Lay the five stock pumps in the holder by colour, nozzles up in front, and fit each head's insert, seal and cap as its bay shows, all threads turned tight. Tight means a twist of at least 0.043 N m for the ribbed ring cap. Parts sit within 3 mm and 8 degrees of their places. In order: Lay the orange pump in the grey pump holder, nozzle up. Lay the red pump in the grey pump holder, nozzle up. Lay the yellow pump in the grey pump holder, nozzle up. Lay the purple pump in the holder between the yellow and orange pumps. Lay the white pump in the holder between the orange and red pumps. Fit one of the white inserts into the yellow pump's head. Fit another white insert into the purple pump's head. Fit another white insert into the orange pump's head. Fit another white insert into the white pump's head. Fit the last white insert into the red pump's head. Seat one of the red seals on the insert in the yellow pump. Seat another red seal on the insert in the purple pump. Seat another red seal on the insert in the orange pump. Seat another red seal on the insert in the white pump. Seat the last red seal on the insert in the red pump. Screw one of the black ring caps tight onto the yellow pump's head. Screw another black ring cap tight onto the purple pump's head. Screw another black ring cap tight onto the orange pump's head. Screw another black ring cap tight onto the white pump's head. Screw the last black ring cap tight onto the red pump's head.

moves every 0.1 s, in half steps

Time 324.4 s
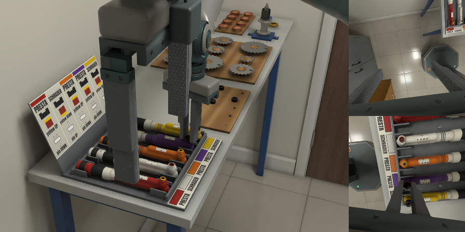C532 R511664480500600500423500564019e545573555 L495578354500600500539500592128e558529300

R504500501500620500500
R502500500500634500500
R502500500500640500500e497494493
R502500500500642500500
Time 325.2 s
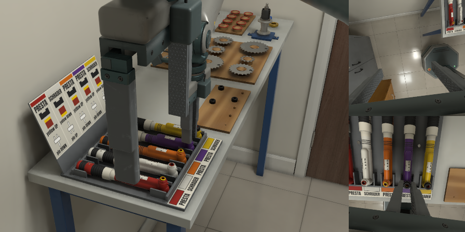C532 R511664479500600500555500583019e544572554 L495578354500600500539500592128e558529300

R502500500500644502500
R502500500500644502500e499490496
R502500500500644500500
R502500500500644500500
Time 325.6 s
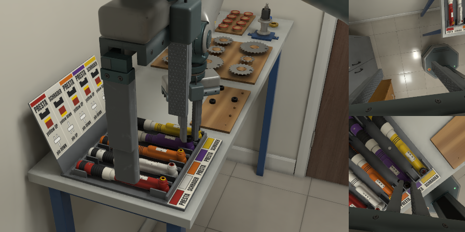C532 R511664479500600500598500520019e544570553 L495578354500600500539500592128e558529300

R502500500500644500500e497494493
R504500501500644500500
R504500501500644500500e499490496
R504500501500644500500
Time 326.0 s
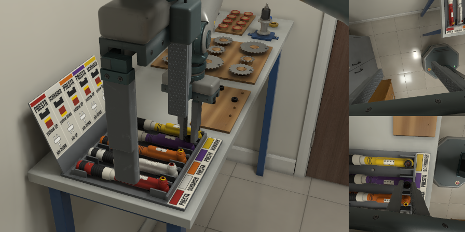C532 R511664479500600500583500445019e544569553 L495578354500600500539500592128e558529300

R502500502500644500500
R502500502500646500500e499492496
R502500502500646500500
R502500502500644500500e499486494
